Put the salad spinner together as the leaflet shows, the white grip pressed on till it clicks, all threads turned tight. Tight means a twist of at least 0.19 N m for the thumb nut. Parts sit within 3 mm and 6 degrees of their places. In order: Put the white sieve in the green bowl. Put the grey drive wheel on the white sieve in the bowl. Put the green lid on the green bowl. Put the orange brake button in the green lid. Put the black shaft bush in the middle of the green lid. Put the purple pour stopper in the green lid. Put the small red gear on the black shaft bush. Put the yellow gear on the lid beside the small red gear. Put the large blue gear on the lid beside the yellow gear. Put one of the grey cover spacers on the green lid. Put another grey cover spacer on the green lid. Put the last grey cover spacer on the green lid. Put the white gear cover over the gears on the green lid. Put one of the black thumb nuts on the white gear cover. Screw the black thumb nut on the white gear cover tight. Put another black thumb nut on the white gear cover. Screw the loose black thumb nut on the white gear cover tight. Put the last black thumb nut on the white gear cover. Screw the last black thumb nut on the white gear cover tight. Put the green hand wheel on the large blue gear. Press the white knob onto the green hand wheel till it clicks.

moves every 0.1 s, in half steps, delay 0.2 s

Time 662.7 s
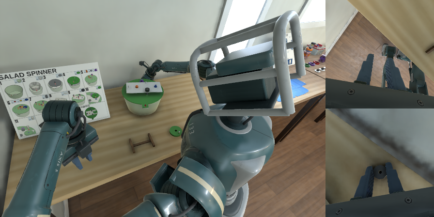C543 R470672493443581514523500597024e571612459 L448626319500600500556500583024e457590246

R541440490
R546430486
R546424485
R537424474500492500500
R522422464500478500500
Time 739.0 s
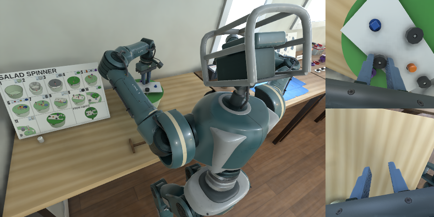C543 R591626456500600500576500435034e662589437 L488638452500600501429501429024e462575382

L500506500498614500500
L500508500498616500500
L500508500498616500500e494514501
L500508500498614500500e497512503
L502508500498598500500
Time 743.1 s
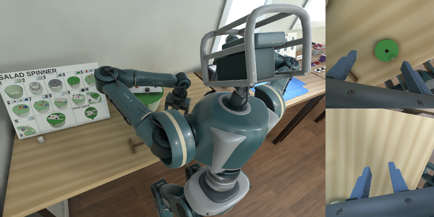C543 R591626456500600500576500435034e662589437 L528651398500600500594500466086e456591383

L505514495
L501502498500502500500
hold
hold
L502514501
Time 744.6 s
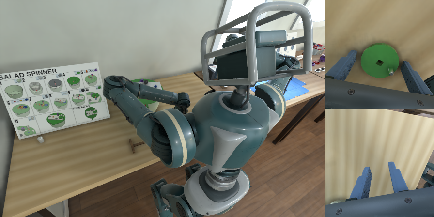C543 R591626456500600500576500435034e662589437 L532673394500600500584500446086e459603388

L500498500500500500460
L500500500500500500460
L500500500500500500460
L500500500500500500460
L500500500500500500490
L500490500500500500490
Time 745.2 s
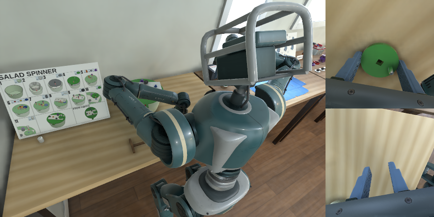C543 R591626456500600500576500435034e662589437 L532673394500600500584500446066e459603388

L500472500500500500490
L499450502500498500500
L498432507500494500500
L495428512500478500500
L490434517500456500500
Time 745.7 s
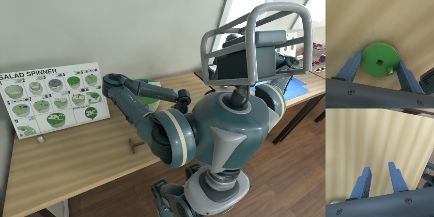C543 R591626456500600500576500435034e662589437 L532668394500600500584500446066e459600387

L487436522500438500500
L484432527500430500500e492454477
L483430531500428500500e494448475
L483428531500430500500
L483432531500430500500
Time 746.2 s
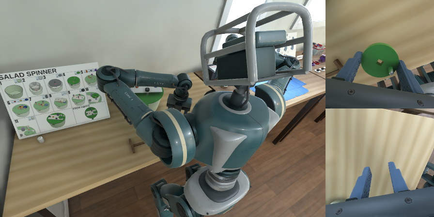C543 R591626456500600500576500435034e662589437 L530651398500600500597500478066e456589383

L480440534500428502500
L479450538500428502500
L476458543500430500500
L472466546502430500500e500474485
L471474548502430501500e503476489
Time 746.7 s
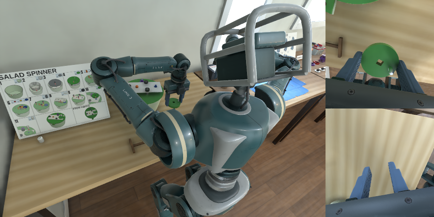C543 R591626456500600500576500435034e662589437 L524633408500600500588500547066e456578377

L468484553500428502500e505482495
L467492558500428500500
L464500561502428500500
L462508563502430501500
L463514565500430502500
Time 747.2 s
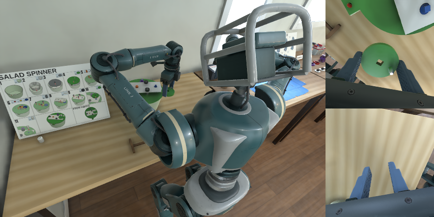C543 R591626456500600500576500435034e662589437 L517627419500600499548500588066e457574376

L461516567500430502500
L463516565502432501500e516502517
L465516558502438501500e516500517
L473512548502450500500
L480508534500464500500
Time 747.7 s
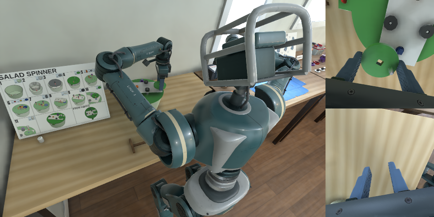C543 R591626456500600500576500435034e662589437 L508630436500600499485501599066e460575379

L488506519500478500500
L496502507
hold
hold
L500508502501502498500
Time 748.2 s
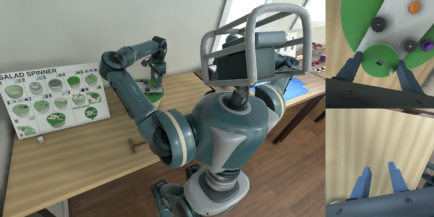C543 R591626456500600500576500435034e662589437 L502632446500600500452500587066e462576382

L500516502503504497500
L500520500501504498500
L500518500
L500512500
hold
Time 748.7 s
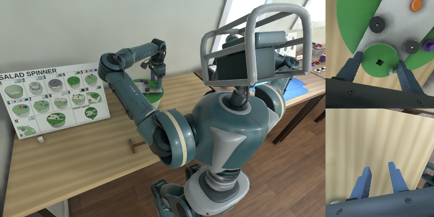C543 R591626456500600500576500435034e662589437 L502635446502600501454500589066e461577382

hold
hold
L500504500
L500510500
hold
L500504500500500500511
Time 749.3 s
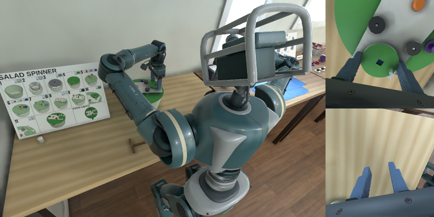C543 R591626456500600500576500435034e662589437 L502637446502600501454500589066e461578382

hold
hold
hold
L500496500
L500480500
L500462500500498500500
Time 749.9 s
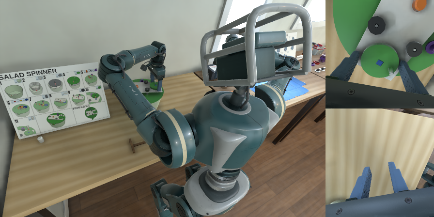C543 R591626456500600500576500435034e662589437 L502638446502600501454500589077e460579382

L493446496500494500500
L481442488500488500500
L462460479500468500500
L445482468500446500461e470482454
L433498461500432500500e461486444
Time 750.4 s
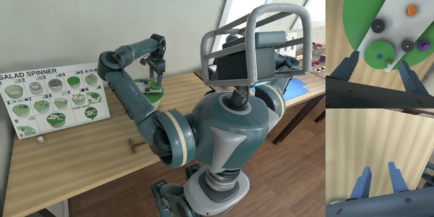C543 R591626456500600500576500435034e662589437 L500628445502600501450500587077e460575380

L427500456500430500500e460490440
L423500455500430502500
L423502455500430502500
L423504455500428500500
L423504455498428500500
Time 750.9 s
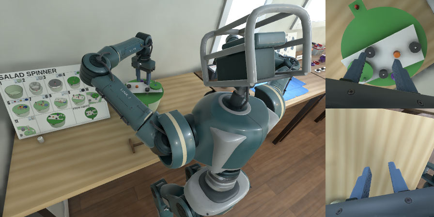C543 R591626456500600500576500435034e662589437 L485626436501600502414500552051e451571366

L425504457498430500500
L427506456498430500500
L425510455500430502500e480504443
L425510455500430502500
L425510457500430500500
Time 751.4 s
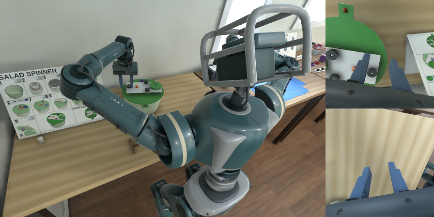C543 R591626456500600500576500435034e662589437 L465627425500600502401500489038e443573350

L425512457498430500500
L425516457498430500500
L427518456498430500500
L427518456500430500500e485530458
L427520456500430502500e486534460
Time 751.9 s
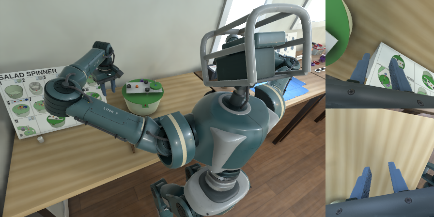C543 R591626456500600500576500435034e662589437 L443630412499600501431500427038e438577336

L430522458499430502500e491526465
L428524458498430500500e492528469
L428526458500430500500e491534471
L428528458500428500500
L430530458500428502500
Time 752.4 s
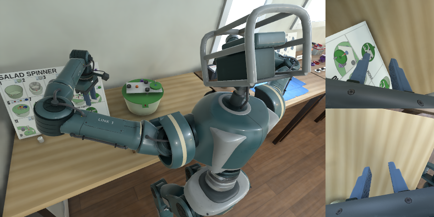C543 R591626456500600500576500435034e662589437 L426635402499600500482500402038e435584326

L430530458500430502500
L430530458500430500500
L430532460498430500500
L430532460499430502500
L432534459500430502500
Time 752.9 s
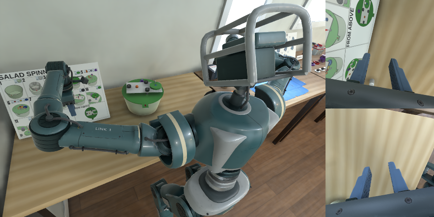C543 R591626456500600500576500435034e662589437 L406643389500600500551500414038e434591320

L432534459500430502500
L432536459500430500500
L431534462500430502500e495518514
L433534463500432502500e496518517
L439534464500436502500e495514522
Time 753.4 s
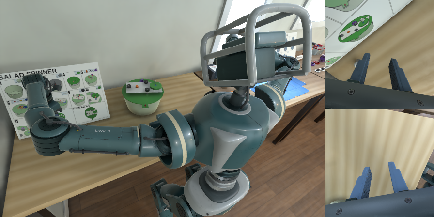C543 R591626456500600500576500435034e662589437 L387652379501600500592499462038e434595320

L445528468500444502500e496512526
L459520477500458502500
L473514484498472500500
L485508491498486500500
hold
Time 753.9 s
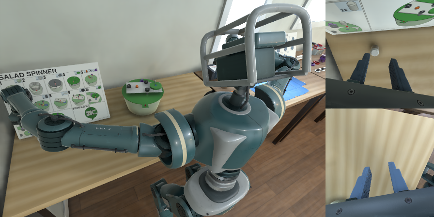C543 R591626456500600500576500435034e662589437 L373660371500600500599500512038e433599326

L500500500
hold
L500500500500498500500
L498502500500492500500
L499504502500482500500
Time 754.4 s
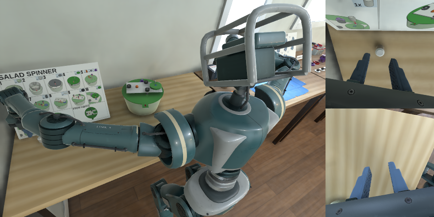C543 R591626456500600500576500435034e662589437 L371661369500600500598500521038e433599327

L500506506500470502500
L500512506500462502500
L499530504500472500500
L499548502500486500500
L500548500
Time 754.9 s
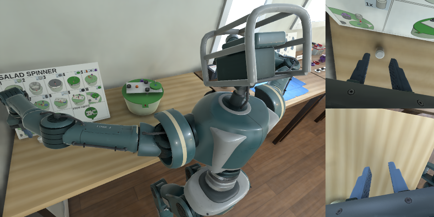C543 R591626456500600500576500435034e662589437 L370663370500600500592500540038e432600328

L500536498
L500516500
hold
L500500500
L500500500
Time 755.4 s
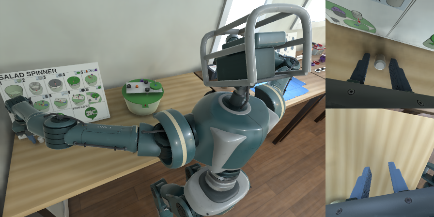C543 R591626456500600500576500435034e662589437 L370672370500600500589500546038e432603330

L500500500500500500462
hold
hold
hold
hold
hold
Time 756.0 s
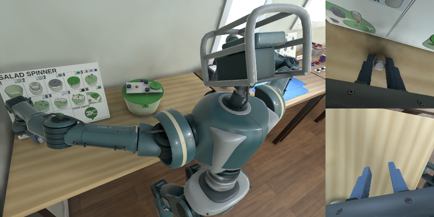C543 R591626456500600500576500435034e662589437 L370672370500600500589500545020e432603330

L500498500
L500482500
L502462501
L512444507500504500500
L527434516500508500500
L556440534500518498500
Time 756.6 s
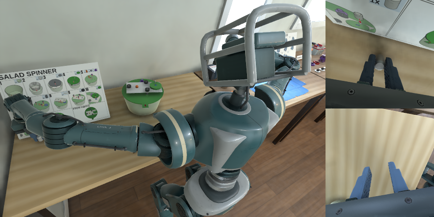C543 R591626456500600500576500435034e662589437 L371668370500600500589500545019e432602329

L580450550500528498500
L593456559500534498500
L596458561500534498500e505482486
L597458560500534498500e504476499
L597458560501532498500
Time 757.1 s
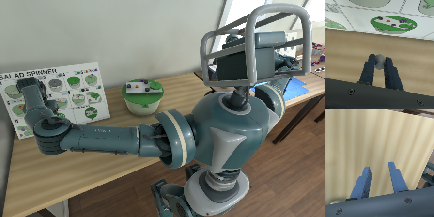C543 R591626456500600500576500435034e662589437 L386654380500600500596500528019e433597322

L596458561501532498500
L596460561500534498500
L596460561500534500500
L597462560500534500500
L597466560500534498500
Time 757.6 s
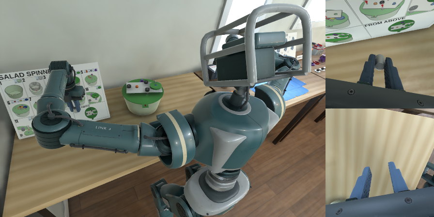C543 R591626456500600500576500435034e662589437 L409644394500600500600500501019e434592324

L598470562500534498500e511466551
L600474564501534498500
L600474564502532500500
L600480562500532500500
L600484564500532500500
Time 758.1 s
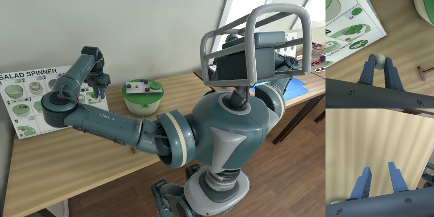C543 R591626456500600500576500435034e662589437 L437634412500600500594500467019e436584337

L600486564500532498500
L600488564501534498500
L602492563502534500500e542480578
L602492563500532500500e551480580
L603492565500532500500e557484581
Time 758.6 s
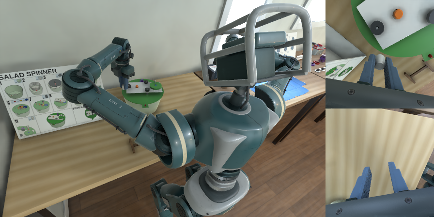C543 R591626456500600500576500435034e662589437 L464629428500600499581499441019e443578357

L600492564502532500500
L597494560502532500500
L588494554500530500500
L568496543500522500500
L547498530502514500500
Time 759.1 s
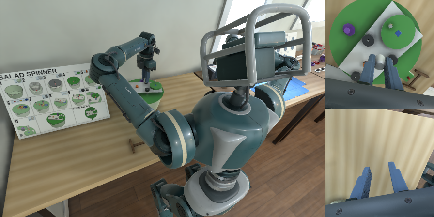C543 R591626456500600500576500435034e662589437 L490628445500600500560500420019e458575377

L522498515502508500500
hold
hold
hold
L500500500
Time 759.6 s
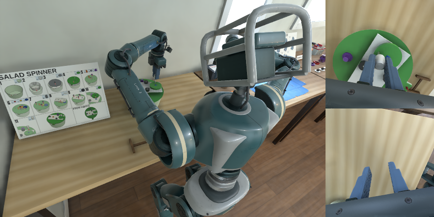C543 R591626456500600500576500435034e662589437 L501627452500600500549500413019e466575385

hold
L500510500
L498518500
L498524500
L500520502
L500512500
L500504500
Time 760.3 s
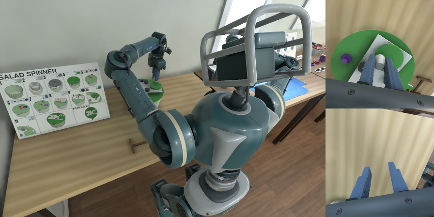C543 R591626456500600500576500435034e662589437 L501629452500600500549500413019e465577385

hold
hold
L500510500
L500518500
L500522500
L500522500
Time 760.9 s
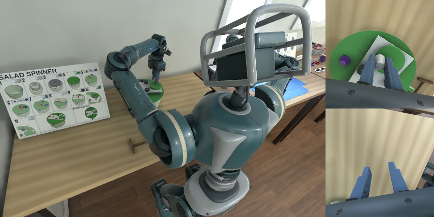C543 R591626456500600500576500435034e662589437 L501632452500600500549500413019e465578386

L500526500
L500532500
L500532500
L500530498
L500518498
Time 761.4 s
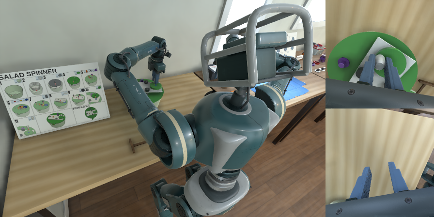C543 R591626456500600500576500435034e662589437 L501634452500600501549501413019e465579386

L500506498
L500498498
L500490500
L500490500
hold
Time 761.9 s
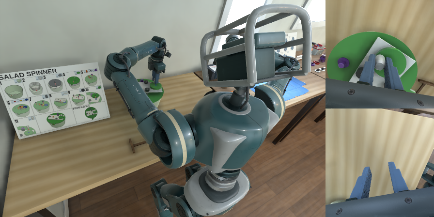C543 R591627456500600500576500435034e662589437 L501634452500600500549500413019e465579386

hold
L500504500
L500510500
hold
L500504500500500500510
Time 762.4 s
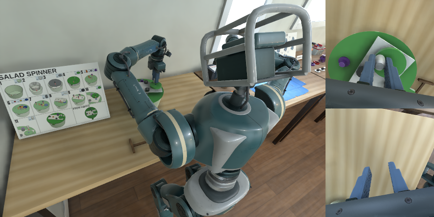C543 R591626456500600500576500435034e662589437 L501633452500600500549500413019e465578386

hold
hold
hold
L500498500
L500484500
L500466498
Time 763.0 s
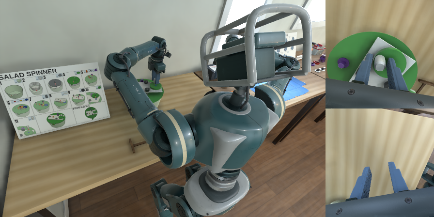C543 R591626456500600500576500435034e662589437 L501634452500600500549500413029e465579386

L499446486
L498438467
L494452435
L492472409500500500531
L491484399
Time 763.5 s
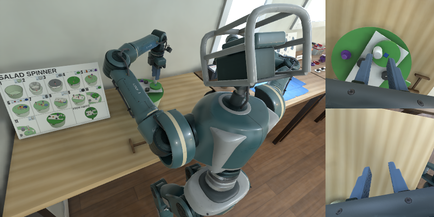C543 R591626456500600500576500435034e662589437 L501625449500600500549500413029e464574383

L493486405498500499500
L496490427
L498494451
L498496476
hold
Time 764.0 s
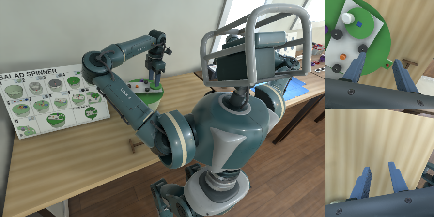C543 R591626456500600500576500435034e662589437 L499619427500600500549500413053e453570367

hold
L500502500
hold
hold
hold
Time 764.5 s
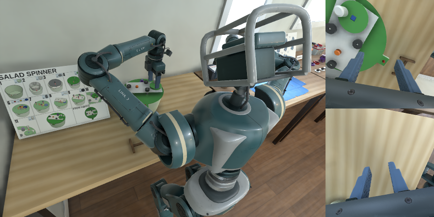C543 R591626456500600500576500435034e662589437 L499619423500600500549500413060e451570365

hold
hold
hold
hold
hold
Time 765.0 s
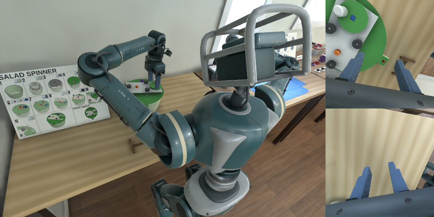C543 R591626456500600500576500435034e662589437 L499619423500600499549499413060e451570365

hold
hold
hold
hold
hold
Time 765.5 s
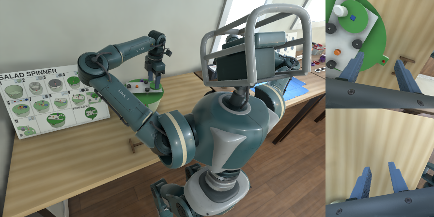C543 R591626456500600500576500435034e662589437 L499619423500600499549499413060e451570365

done
